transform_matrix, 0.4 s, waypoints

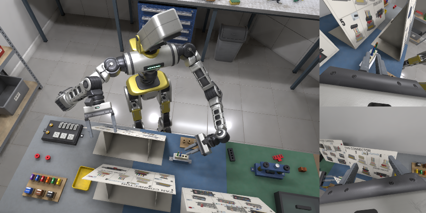R 455 -331 420, 82 -4 -57, -5 -100 0, 89. L 548 61 126, -6 -83 -55, -100 7 0, 17. Base. Camera 895 -248 1229, -51 19 -84, 31 95 3
right matrix: 0.571 -0.048 0.820 0.455 -0.027 -0.999 -0.040 -0.331 0.821 0.001 -0.571 0.420; gripper: 0.089
left matrix: -0.037 -0.997 -0.062 0.548 -0.550 0.072 -0.832 0.061 0.835 0.003 -0.551 0.126; gripper: 0.017
base: 0.000 0.000 0.000

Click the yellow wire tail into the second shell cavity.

right matrix: 0.571 -0.048 0.820 0.454 -0.027 -0.999 -0.040 -0.331 0.821 0.001 -0.571 0.419
left matrix: 0.066 -0.993 0.096 0.532 -0.548 -0.116 -0.828 0.109 0.834 0.002 -0.552 0.137
